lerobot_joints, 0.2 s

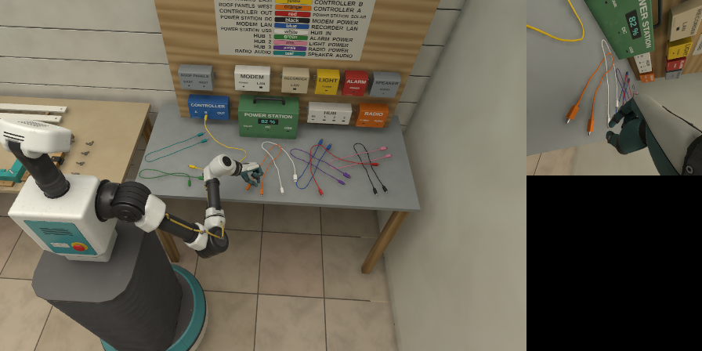R joints -4 40 106 -8 -84 28, 372 -539 900, -26 -49 -83, 87 -50 2, 0, tips 14 35 123, 18 57 126, 6 44 71, -10 40 62, -22 40 57. Torso joints 373. Base. Camera -545 -595 2168, 60 2 -80, 5 -100 1
{"j1.pos": -4.1, "j2.pos": 40.0, "j3.pos": 106.5, "j4.pos": -7.9, "j5.pos": -84.3, "j6.pos": 28.3, "grip.pos": 0, "thumb_x.pos": 14.3, "thumb_y.pos": 35.1, "thumb_z.pos": 123.3, "index_x.pos": 17.6, "index_y.pos": 56.8, "index_z.pos": 125.7, "middle_x.pos": 6.2, "middle_y.pos": 43.5, "middle_z.pos": 70.7, "ring_x.pos": -9.5, "ring_y.pos": 40.4, "ring_z.pos": 62.3, "little_x.pos": -21.6, "little_y.pos": 40.0, "little_z.pos": 56.6, "t1.pos": 372.7, "forward.pos": 0.0, "left.pos": 0.0, "turn_left.pos": 0.0}

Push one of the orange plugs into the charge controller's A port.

{"j1.pos": 4.8, "j2.pos": 35.6, "j3.pos": 99.2, "j4.pos": -12.3, "j5.pos": -92.8, "j6.pos": 32.9, "grip.pos": 16, "thumb_x.pos": 14.2, "thumb_y.pos": 25.6, "thumb_z.pos": 124.2, "index_x.pos": 15.1, "index_y.pos": 68.1, "index_z.pos": 126.4, "middle_x.pos": 6.1, "middle_y.pos": 43.5, "middle_z.pos": 74.7, "ring_x.pos": -9.5, "ring_y.pos": 39.5, "ring_z.pos": 65.3, "little_x.pos": -21.4, "little_y.pos": 39.4, "little_z.pos": 58.7, "t1.pos": 372.7, "forward.pos": 0.1, "left.pos": 0.1, "turn_left.pos": 0.0}
